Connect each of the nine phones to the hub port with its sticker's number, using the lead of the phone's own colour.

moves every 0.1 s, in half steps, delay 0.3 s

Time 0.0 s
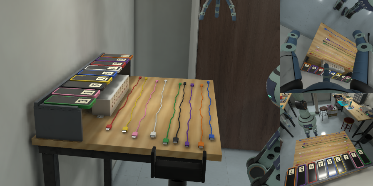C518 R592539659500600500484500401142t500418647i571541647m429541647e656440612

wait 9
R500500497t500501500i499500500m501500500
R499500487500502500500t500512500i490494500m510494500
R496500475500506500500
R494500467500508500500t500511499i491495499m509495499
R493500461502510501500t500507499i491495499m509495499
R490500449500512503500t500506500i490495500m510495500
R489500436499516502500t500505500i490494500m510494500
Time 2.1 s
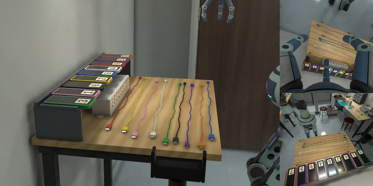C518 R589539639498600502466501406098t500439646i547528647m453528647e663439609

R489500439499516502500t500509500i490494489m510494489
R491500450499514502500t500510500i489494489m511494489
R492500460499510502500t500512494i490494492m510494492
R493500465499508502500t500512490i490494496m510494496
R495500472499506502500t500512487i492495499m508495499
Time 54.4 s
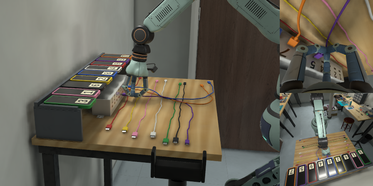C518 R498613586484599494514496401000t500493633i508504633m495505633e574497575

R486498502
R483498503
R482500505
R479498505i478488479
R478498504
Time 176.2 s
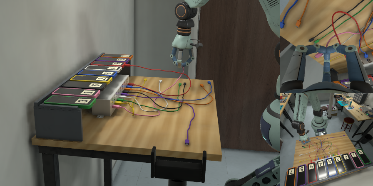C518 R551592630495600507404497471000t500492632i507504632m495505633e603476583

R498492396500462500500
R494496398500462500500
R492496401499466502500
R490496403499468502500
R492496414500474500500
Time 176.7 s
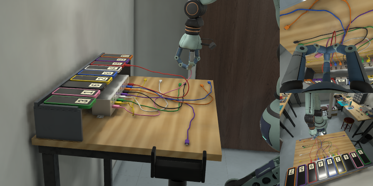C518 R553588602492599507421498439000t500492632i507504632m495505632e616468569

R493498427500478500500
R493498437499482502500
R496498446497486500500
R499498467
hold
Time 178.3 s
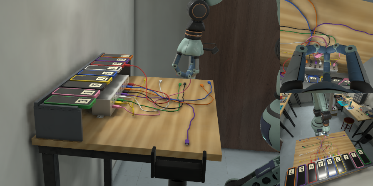C518 R547586565488599503452497412000t500492632i507504632m495505632e620467563

R448498424500462503500
R443500428500462503500
R435504437499462502500
R428504446499462502500
R418506457500462503500
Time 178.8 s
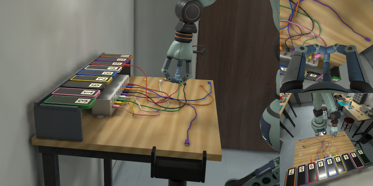C518 R534586544487599501482498402000t500492632i507504632m495505632e610470560

R413510468500464503500
R407514476500464503500
R407514483500468503500
R418512488499476502500
R429512494499484502500
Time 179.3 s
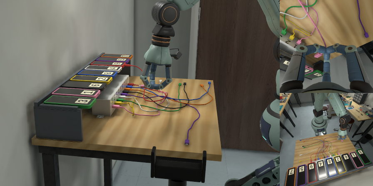C518 R514587530486599497518499402000t500492632i507504632m495505632e593479554

R442510498499492504500
R457510502
R466508503
R472506505500500500500
R486504502500500500500
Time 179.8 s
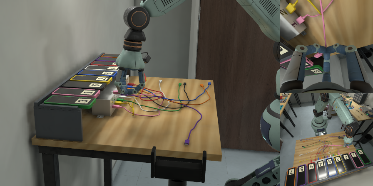C518 R492591527486599494538500407000t500492632i507504632m495505632e577492551

hold
R500498500
hold
hold
hold
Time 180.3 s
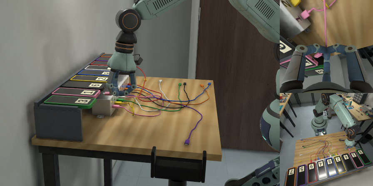C518 R486592527486599494538500408000t500492632i507504632m495505632e573496550

R497500500494496498500
R496502499488494496500
R493502500485492494500
R492500497483492496500
R491500499483492496500
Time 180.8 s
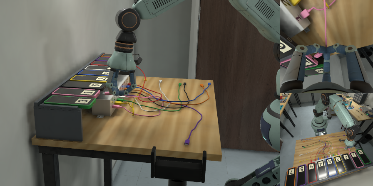C518 R486592528487599491540497408000t500492632i507504632m495505632e573496551

R493500500486492495500
R493500500491496499500
R494500501
R494500501
R493500500
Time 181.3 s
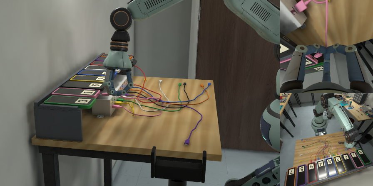C518 R484592527492597477545483412000t500492632i507504632m495504632e569500554

R493500500
R494500501500502500500
R495500497500510500500
R496500492500518503500
R497500490500522503500
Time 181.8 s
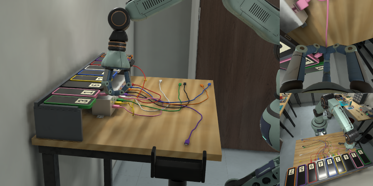C518 R482592527492597476545482413000t500492632i507504632m495505632e568501554

R497500490500522503500
R497502490500524503500
R495502489500524503500
R494500491500522503500
R494500491499522502500
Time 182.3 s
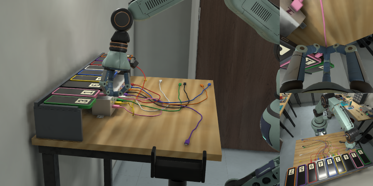C518 R481592525486597478530483406000t500492632i507504632m495505632e570500553

hold
R496500499500504500500
hold
hold
R490500503
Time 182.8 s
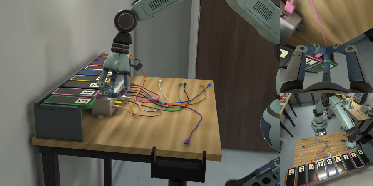C518 R481593523481596481514483402000t500492632i507504632m495505632e571498552

R486500502
R485500504
R485500504
R488500504
hold
hold
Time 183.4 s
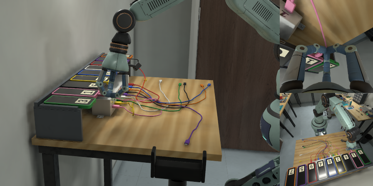C518 R480593523482596481514483402000t500492632i507504632m495505632e570499551

R493500503t500514489i482489483m518488482
R499500502t500506494i491494491m508494490
R500500500t500496499i502501499m496500498
R500500500t500493500i506503500m492503500
R500496503t500492501i508504501m491503501
R503494502i507504502m493503502
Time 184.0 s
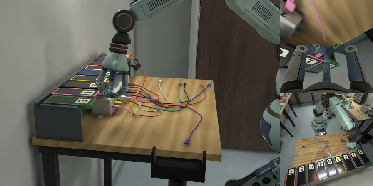C518 R480593523481596481514483402000t500492632i507504632m495505633e570499552

R506486502t500498501i503502501m497501501
R508478503
R511474505t500501500i499500500m501500500
R515472506
R525472510500504500500
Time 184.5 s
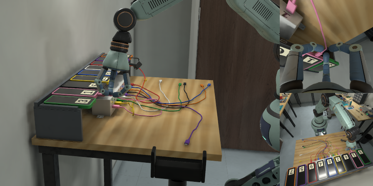C518 R480591523481596481514483402017t500484633i515508633m486508633e571498552

R532470517501508498500
R543470533501514498500
R555472546501522496500
R564476558499530494500
R570480567499534494500
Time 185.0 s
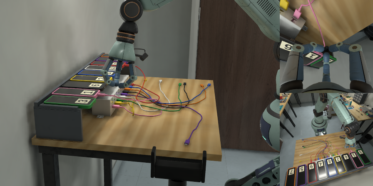C518 R486583526481596482511483402015t500485633i514508633m487508633e578491553

R571484572502536494500
R567486572502536494500
R561488573500536493500
R556490574500536493500
R549492576500536493500
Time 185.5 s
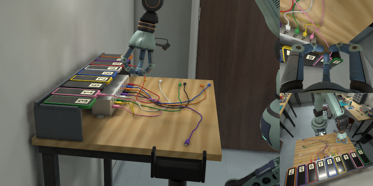C518 R503577543480597487483483403015t500485633i514508633m487508633e594478560

R542494579502536494500
R535496579502536494500
R531496581500536493500
R526498582500536493500
R523500585502538494500
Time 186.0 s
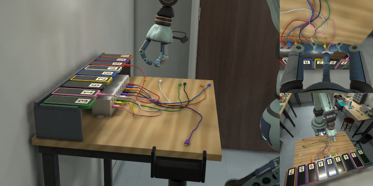C518 R518574564481598493450484415015t500485633i514508633m487508633e606471564

R520500585502536494500
R520502585502536494500
R522506584502536494500
R524508583502536494500
R527514583502536494500
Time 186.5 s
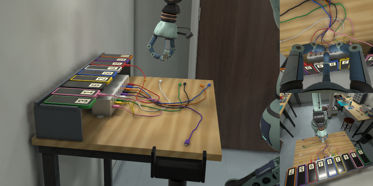C518 R525574587485599499423488438015t500485633i514508633m487508633e609470568

R530520582502536494500
R533526582502536494500
R537530580501536496500
R539538579501536496500
R539542579502536494500
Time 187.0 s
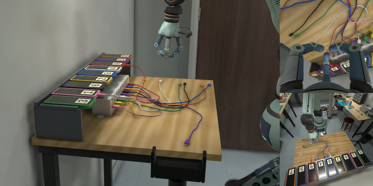C518 R533577610491600503406493468015t500485633i514508633m487508633e606472574

R539542574502532494500
R535540564501528496500
R530536555501522496500
R522532545502518497500
R517532534501512498500
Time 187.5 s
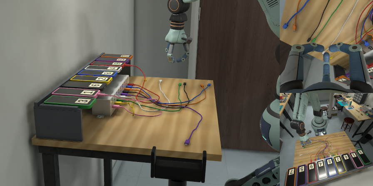C518 R543588632498600505400498501015t500485633i514508633m487508633e601477583

R514530522501506498500
R506520512
R500508503502502501500
hold
R501498498500500500500
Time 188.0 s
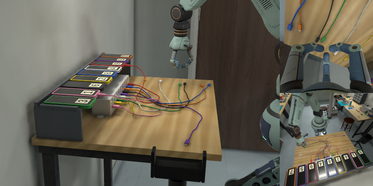C518 R550597644501600505401500516015t500485633i514508633m487508633e598481591

hold
R500502500
R498518496
R496536492
R494548491
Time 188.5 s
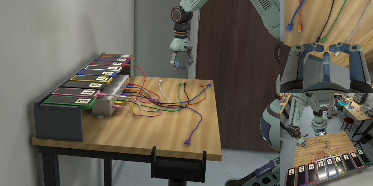C518 R550598644501600506401500517015t500485633i514508633m487508633e598482591

R494552491
R494548491
R496542495
R500536497
R500530500
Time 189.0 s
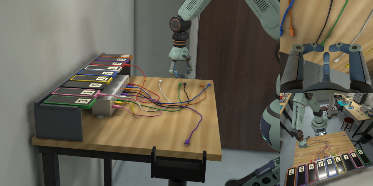C518 R549609642501600506401500517015t500485633i514508633m487508633e593485594

R500524500
R500520500
R498516499
R500512500
R500508500
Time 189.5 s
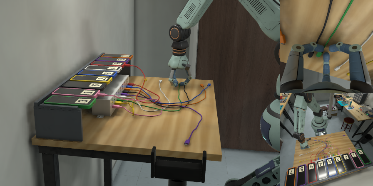C518 R548618641501600505401500517015t500485633i514508633m487508633e590490597

Ri500500501
hold
Rt500499501
hold
Rt500504501i497498502m504498500
Ri497498501
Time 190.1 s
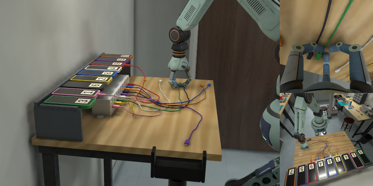C518 R548619641500600506401500517014t500485632i513508631m487508632e589491598

Ri497498501m504497500
Rt500504500i497498501m504497500
Rt500504500i497498501m504497500
Ri497498501m504498500
Ri496498501m504497500
Rt500499500m504497500
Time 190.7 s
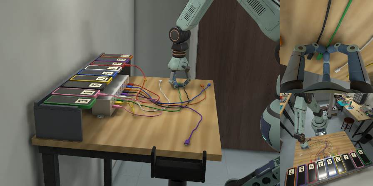C518 R548619641500600506401500517005t500490632i509505632m491505632e589491598

Ri499500500m504497500
Ri500501500m505496500
Rt500501500i499500500m501499499
Rt500507496i491495494m508495493
Rt500513491i483491486m515491485
